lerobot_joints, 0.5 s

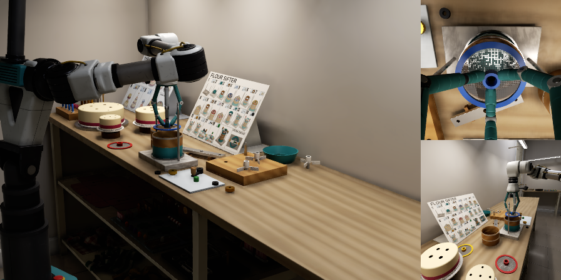R joints 117 60 -97 130 104 -92 27, 489 -228 149, 0 0 -100, 74 67 0, 18, tips 0 -15 199, 14 8 199, -13 7 199. Torso joints 249. Base. Camera -1084 -1694 674, 75 60 -26, 63 -78 0
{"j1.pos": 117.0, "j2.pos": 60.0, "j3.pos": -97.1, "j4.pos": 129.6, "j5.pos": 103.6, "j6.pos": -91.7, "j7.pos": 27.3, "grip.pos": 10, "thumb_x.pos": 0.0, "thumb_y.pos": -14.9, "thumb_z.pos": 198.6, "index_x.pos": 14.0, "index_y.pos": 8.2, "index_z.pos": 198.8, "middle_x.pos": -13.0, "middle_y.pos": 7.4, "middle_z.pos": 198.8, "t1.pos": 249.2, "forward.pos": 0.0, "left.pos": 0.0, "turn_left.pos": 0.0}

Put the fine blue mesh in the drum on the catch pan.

{"j1.pos": 115.8, "j2.pos": 60.3, "j3.pos": -98.9, "j4.pos": 130.3, "j5.pos": 101.2, "j6.pos": -89.8, "j7.pos": 27.5, "grip.pos": 2, "thumb_x.pos": 0.0, "thumb_y.pos": -5.3, "thumb_z.pos": 195.6, "index_x.pos": 1.7, "index_y.pos": 0.4, "index_z.pos": 193.8, "middle_x.pos": -0.4, "middle_y.pos": 0.2, "middle_z.pos": 194.5, "t1.pos": 249.3, "forward.pos": 0.1, "left.pos": -0.1, "turn_left.pos": 0.0}
